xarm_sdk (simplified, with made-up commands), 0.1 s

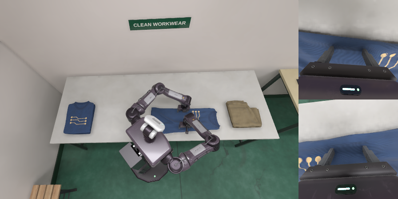R 437 -42 28, 0 0 -100, -78 63 0, 84. L 545 92 27, 0 0 -100, 78 -62 0, 84. Base. Camera -52 -193 1554, 25 36 -90, 77 -64 -4
right.set_servo_cartesian([436.6, -41.9, 27.6, -180.0, 0.2, -128.8])
right.set_gripper_position(648)
left.set_servo_cartesian([545.4, 91.5, 27.3, 179.9, 0.0, 51.4])
left.set_gripper_position(646)
base.move(0.0, 0.0, 0.0)

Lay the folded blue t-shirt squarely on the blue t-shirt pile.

right.set_servo_cartesian([436.6, -41.7, 26.4, -179.9, 0.2, -128.8])
left.set_servo_cartesian([545.6, 91.5, 25.9, 179.9, 0.0, 51.4])
base.move(0.1, -0.2, 0.0)
